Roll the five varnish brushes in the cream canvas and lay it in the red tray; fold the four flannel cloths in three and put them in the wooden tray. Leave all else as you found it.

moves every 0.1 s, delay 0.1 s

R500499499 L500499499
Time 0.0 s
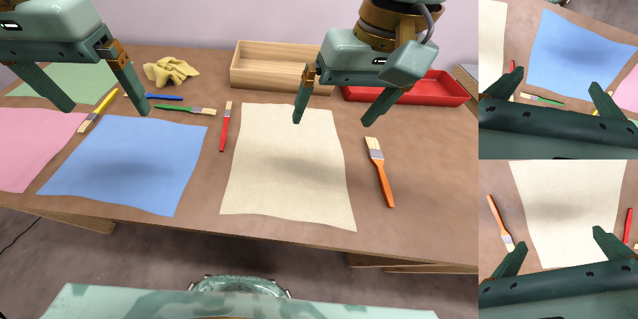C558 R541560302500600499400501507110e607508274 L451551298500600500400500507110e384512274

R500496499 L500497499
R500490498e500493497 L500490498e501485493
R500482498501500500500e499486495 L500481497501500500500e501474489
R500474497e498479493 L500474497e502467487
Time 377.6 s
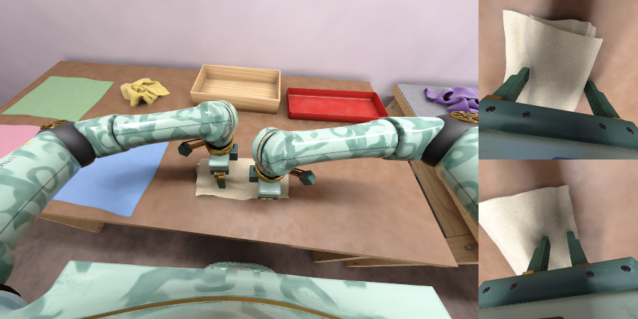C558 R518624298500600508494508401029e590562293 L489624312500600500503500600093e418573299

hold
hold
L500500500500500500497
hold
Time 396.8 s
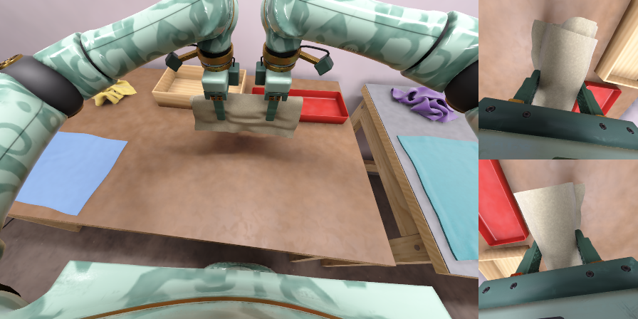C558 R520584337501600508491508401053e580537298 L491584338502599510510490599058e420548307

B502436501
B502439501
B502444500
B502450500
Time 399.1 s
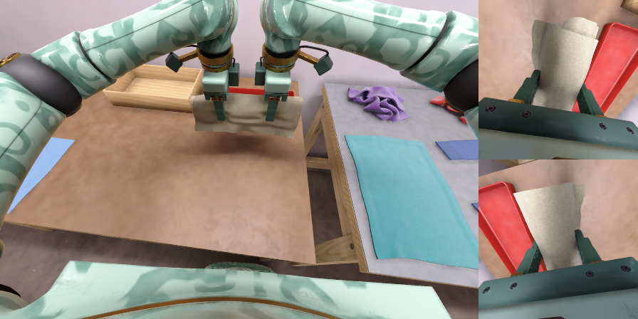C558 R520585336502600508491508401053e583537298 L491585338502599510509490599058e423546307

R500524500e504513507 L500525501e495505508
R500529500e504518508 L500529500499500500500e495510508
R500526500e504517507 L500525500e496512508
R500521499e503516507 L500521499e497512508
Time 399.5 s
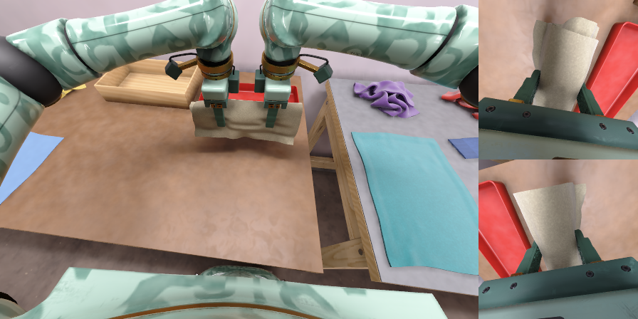C558 R520587331502600507491507401053e585533296 L491587333502600509509491599058e421540305

R499519499e503515507 L500519499e497511508
R500520499e503514507 L501519498500501500497e497511508
R500516499e504511507 L501516498e497508507
R500509499501500500500e503506505 L500510498501500500500e497503506
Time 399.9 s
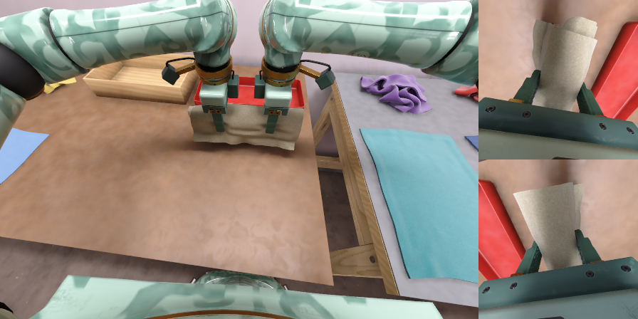C558 R519585326502600507491507401053e586530294 L491586328502600509510491599058e419535304

R500501498e502500502 L500502498e498497503
Re501497500
hold
hold
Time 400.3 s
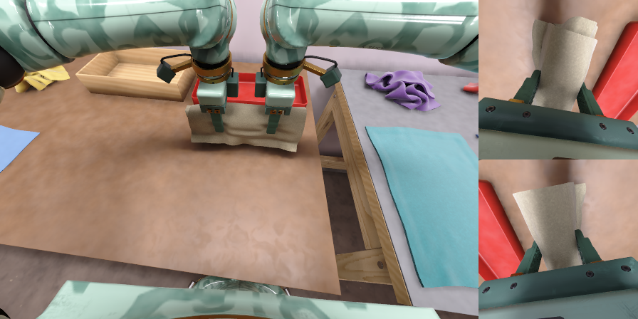C558 R519583324502600508491508401053e586526293 L490583326502599510509490599058e419531303

hold
L500500499500501500500
hold
hold
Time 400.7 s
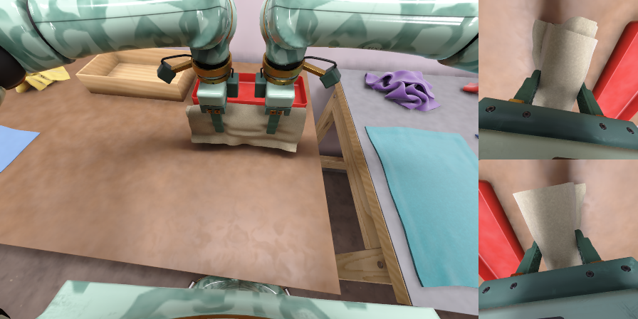C558 R519583324502600508491508401053e586527293 L490583326502599510510490599057e419531303

L500500499500500500497
hold
hold
hold
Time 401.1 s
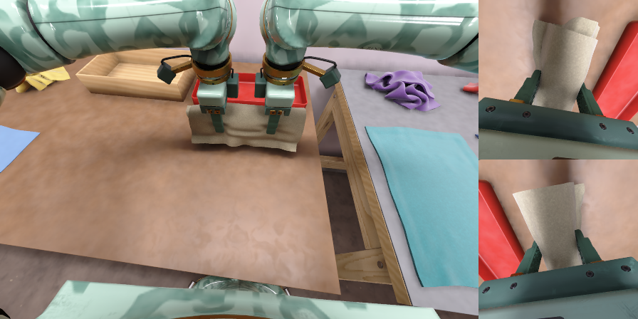C558 R519583324502600508491508401053e586527293 L490583326502599510509490599057e418531303

hold
hold
hold
R500499500
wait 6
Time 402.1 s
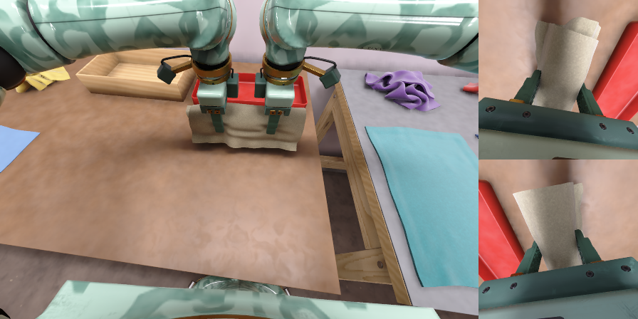C558 R519583324502600508491508401053e586527293 L490583326502599510509490599057e418531303

hold
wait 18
R501495507501500500500 L500495507
R502491515 L501491515501501501500
R503489520502501500500 L502489520502501501500
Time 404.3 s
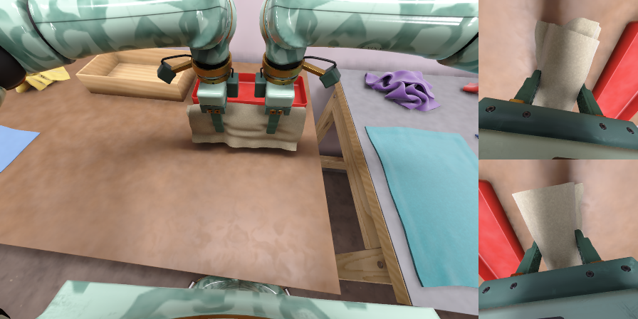C558 R520582326502600508491509401053e585526294 L491582328502599510509490599057e420530303

R503489522503501500500 L502489522503501500500
R504488524503501500500 L502489524503501500500
R504488526503501500500 L502489526503501500500
R504489529504501500500 L503489529504501500500
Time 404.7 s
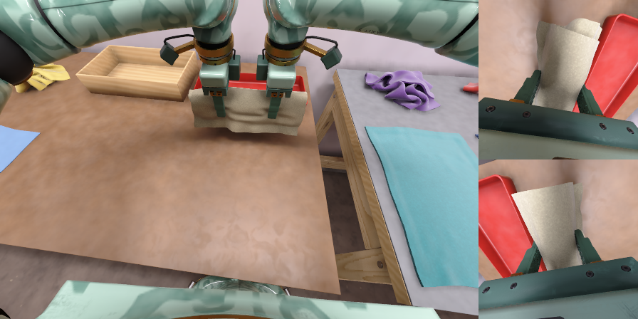C558 R521577336502599511490511401053e583525294 L492578338502599513510486599057e424530304

R504490531505500499500 L503490531505501500500
R505491532506500499500 L503492532506501500500
R505492532507501499500 L503493533506501500500
R505494533508501499500 L503495534507501501500
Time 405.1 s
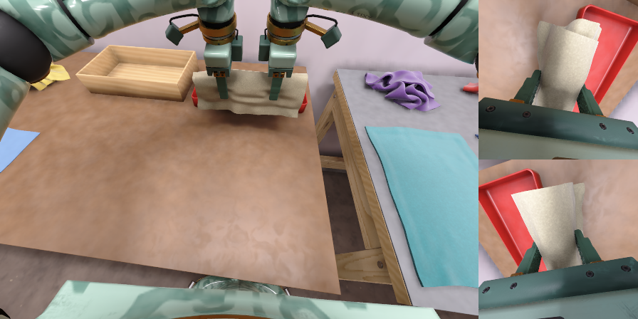C558 R522574349502598518490518402053e578526296 L494574351503598520510480597057e430530305

R505495534508501499500 L503497535508501501500
R505498535508501500500 L503499535509501500500
R505499535509501500500 L503500535509501500500
R505501533509501499500 L502502534509501500500
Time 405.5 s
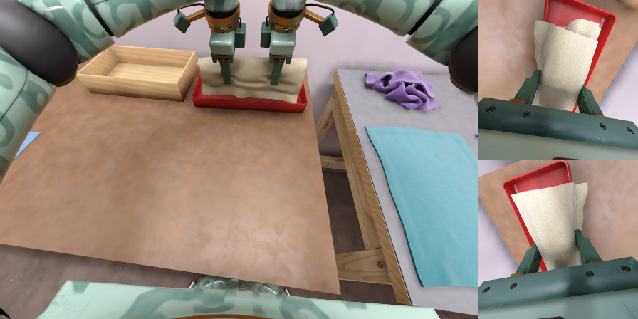C558 R524573364503596527489528404053e572529297 L496573366504595530511470595057e437533306

R504504531509500499500 L502505532509501500500
R504507530508500499500 L501508530508501500500
R503508528508501499500 L501510528507501501500
R503510526507501499500 L501512525507500501500
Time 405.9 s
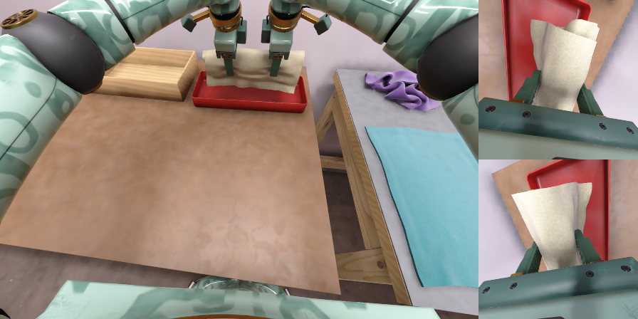C558 R526575377504593537489538408053e566533298 L497575379506592539511460591057e445536306

R502511523506500499500 L500512523506500501500
R502511520505500499500 L500512520505501501500
R502509517505500500500 L500511517504501500500
R501505510 L499507510503500501500
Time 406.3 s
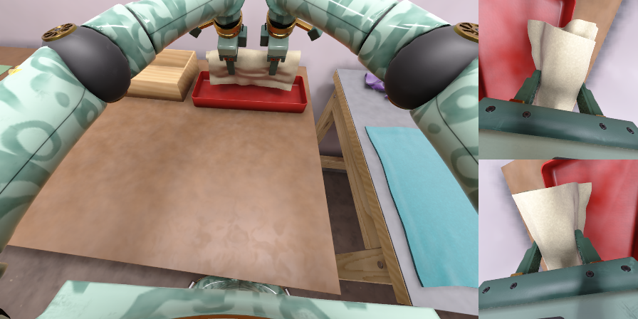C558 R526580385505590543490543411053e560536299 L498580388506589545511454588057e451538305

R500501504502501500500 L499502504502500501497
hold
R499498499501500500500 L499499499501500500497
L500499499501499500497
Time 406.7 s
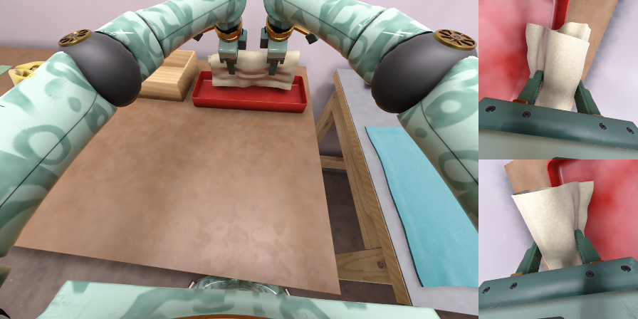C558 R527581388506589546489546412053e557537299 L498581391506588548512452587050e453540305

L500499499500499500497
L500499499500500500497
L500499499500500500497
L500499499500500500497
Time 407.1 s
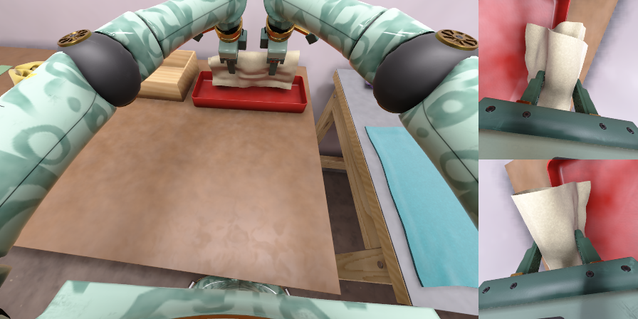C558 R527581388506589546490546412053e558537299 L498581391505588548512452587046e453540305

L500499499500500500497
L500499499500500500497
L499499500500500500497
L500499500500500500497
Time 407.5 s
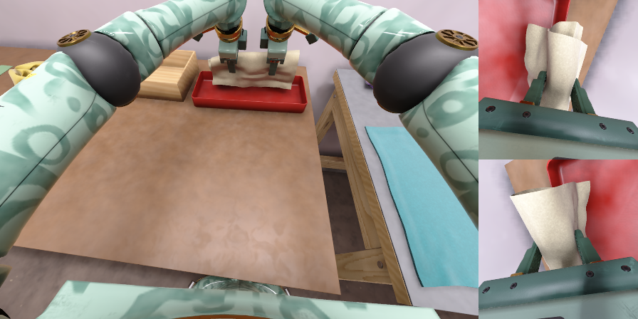C558 R527581388506589546490546412053e558537299 L498581391505588548511452587040e453540305

L500499499500500500497
L500500499500500500497
L500500499500500500497
L500500499501500500497
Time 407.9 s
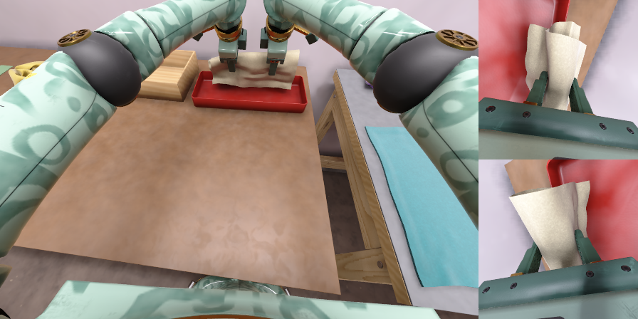C558 R527581388505589546490546412053e558537299 L497581391505588548511452587035e453540305

hold
L500500499500500500497
hold
L500500499500501500497
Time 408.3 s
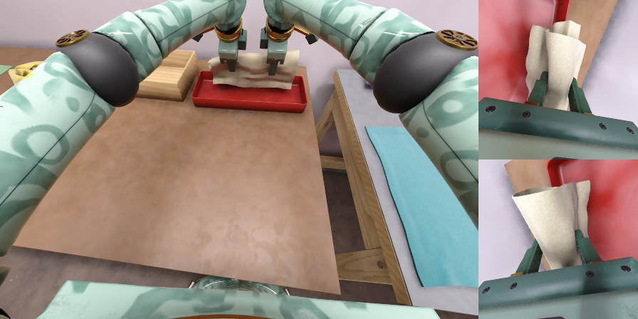C558 R527581388505589546490546412053e558537299 L498581391506588548511452587032e453540305

hold
L500500500500500501497
L500500500500500501500
L500499499500500500497
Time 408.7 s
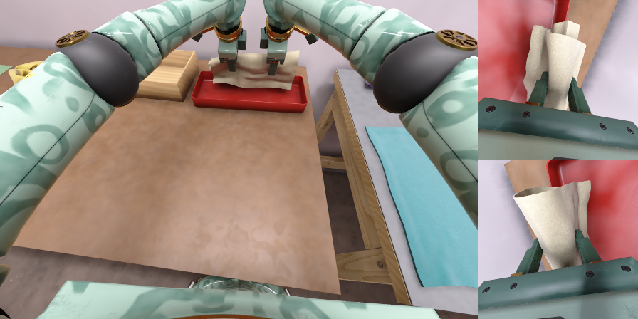C558 R527581388505589546490546412053e558537299 L498581391506588548511452587031e453540305

hold
hold
hold
hold
hold
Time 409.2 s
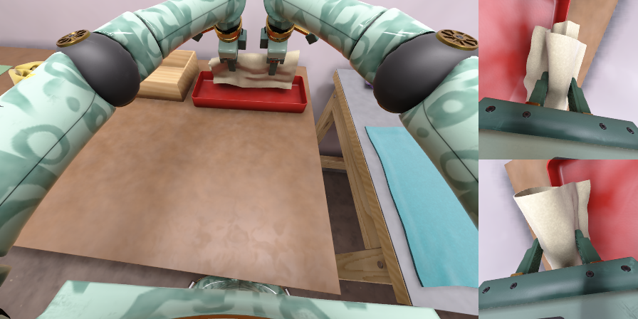C558 R526581388505589546490546412053e558537299 L498581391506588548511452587031e453540305

hold
hold
hold
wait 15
R500502498 L500503497
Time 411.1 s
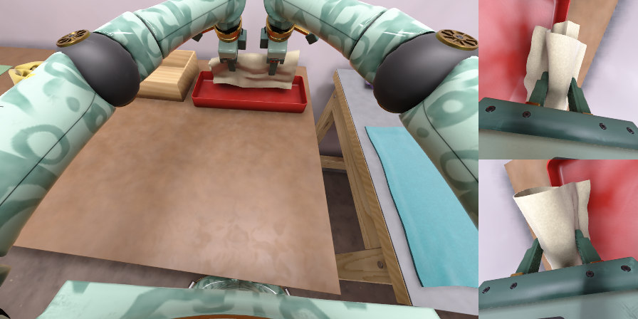C558 R526581388505589546490546412053e558537299 L498581391506588548511452587031e453540305

R500506495 L500507495
R499509493499501500500 L500510493
R499509491498501501500 L500509491498501501500
R499507488498500501500 L499507488
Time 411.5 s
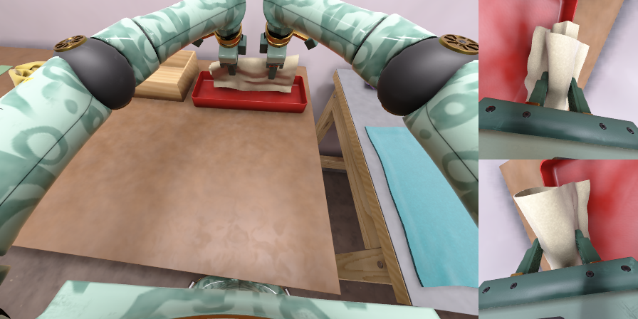C558 R526585386505589545489545411053e561539299 L497585389506588547511453587031e449542306

R499505486498500501500 L500505485497500500500
R499505485496500500500e510498498 L499505485497500500500
R499505485495500500500 L499506485495500501500
R499507485494500501500 L499508485494500501500
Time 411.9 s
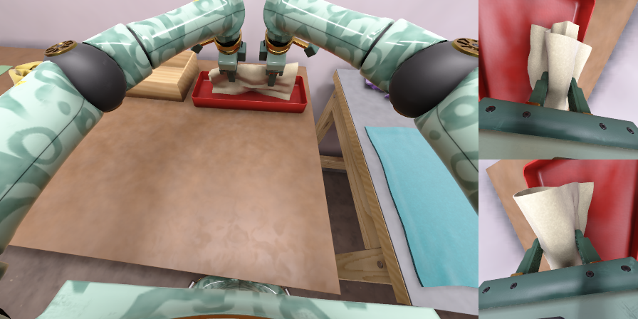C558 R526588380505591541489541409053e566539299 L497588383505590543512457590031e445543306

R499509486493500501500 L500510486493500501500
R499510487492500501500 L499511487492500501500
R499509488491500501500 L499511488491501501497
R499509489491500501500 L500511488491501501497
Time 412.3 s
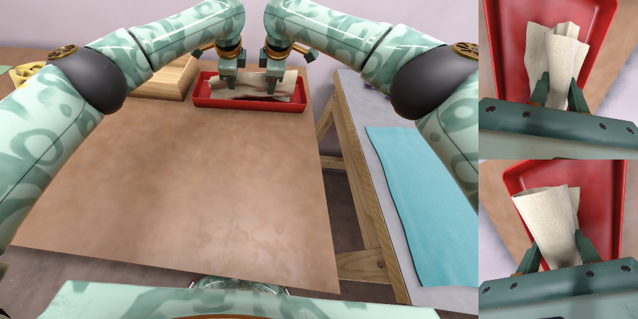C558 R526592375504595531488531406053e566541299 L497592378504594533512467594027e445544306

R498509490491499500500 L500512490491500501497
R498508491492498500500 L500512493493500500500
R498505492494498500500 L500511494495500500497
R497503495496497500507 L499510497497500501500
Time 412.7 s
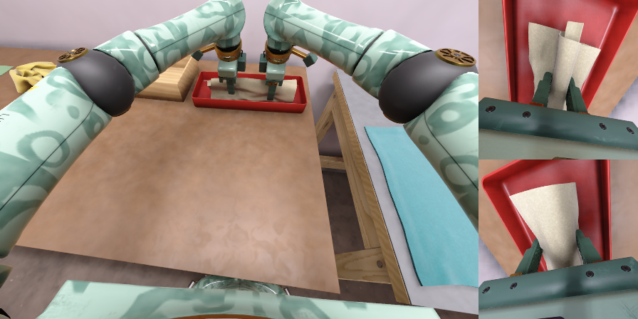C558 R526595373503597523486523404054e563542299 L497594375504597524513476596022e448545306

L500509499498499501497
R498500498
R498500499499498500500 L500507501500500500497
hold
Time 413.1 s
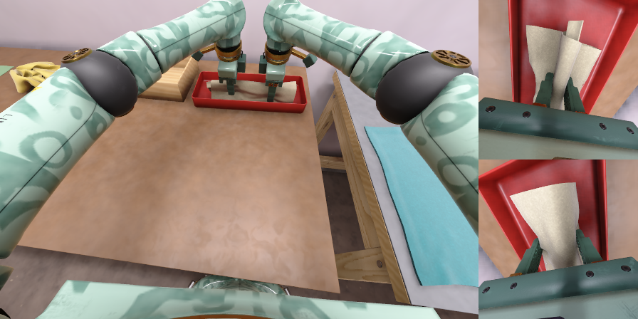C558 R526596372503598521487521403055e562543299 L497594374503598522512478597017e449545306

L500508502501500500497
hold
L500508501500499500497
hold
